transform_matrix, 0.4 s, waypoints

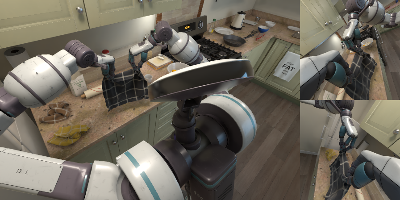R 605 -141 1273, 7 11 -99, 52 84 14, 0, tips 21 48 153, 30 65 155, 8 60 154. L 598 30 1278, 9 -11 -99, -56 82 -14, 0, tips 18 -51 153, 30 -61 154, 6 -67 155. Base. Camera -66 287 1796, 55 -45 -71, -60 -80 4
right matrix: -0.851 0.521 0.074 0.605 0.526 0.843 0.113 -0.141 -0.003 0.135 -0.991 1.273; gripper: 0.000; thumb: 0.021 0.048 0.153; index: 0.030 0.065 0.155; middle: 0.008 0.060 0.154
left matrix: -0.824 -0.560 0.088 0.598 -0.567 0.816 -0.114 0.030 -0.008 -0.143 -0.990 1.278; gripper: 0.000; thumb: 0.018 -0.051 0.153; index: 0.030 -0.061 0.154; middle: 0.006 -0.067 0.155
base: 0.000 0.000 0.000

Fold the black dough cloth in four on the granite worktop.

right matrix: -0.851 0.520 0.072 0.606 0.525 0.844 0.113 -0.141 -0.002 0.134 -0.991 1.272; thumb: 0.026 0.084 0.137; index: 0.028 0.042 0.143; middle: 0.007 0.049 0.148
left matrix: -0.824 -0.561 0.086 0.599 -0.567 0.816 -0.114 0.030 -0.006 -0.143 -0.990 1.278; thumb: 0.026 -0.085 0.137; index: 0.028 -0.039 0.144; middle: 0.007 -0.055 0.149
